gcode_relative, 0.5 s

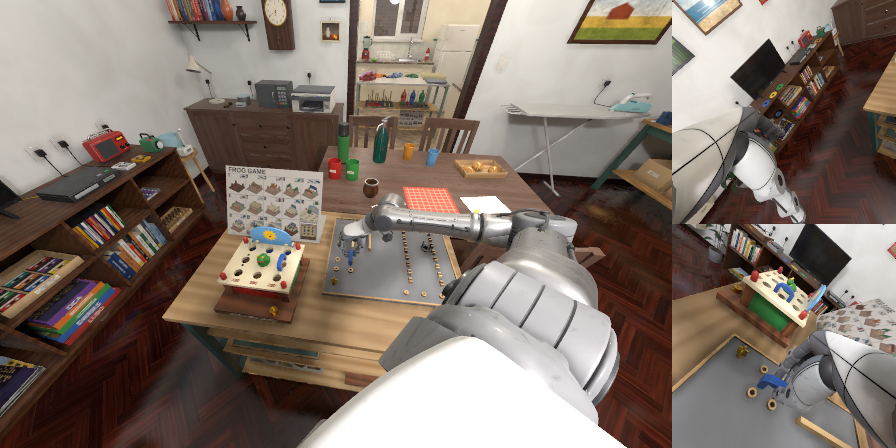R 475 -458 92, 0 0 -100, 76 65 0, 9, tips 17 39 134, 25 65 135, 6 64 135, -12 41 66. L 353 418 492, -1 0 -100, -97 -26 1, 104, tips 9 10 133, 25 -112 135, 6 -113 135, -11 -113 131. Base. Head -42 42. Camera 115 -57 719, 55 -50 -67, -67 -74 0

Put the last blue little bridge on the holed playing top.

T1 G91 G1 X41.5 Y57.5 Z72.1 A0.0 B-0.7 C0.5 S0.0
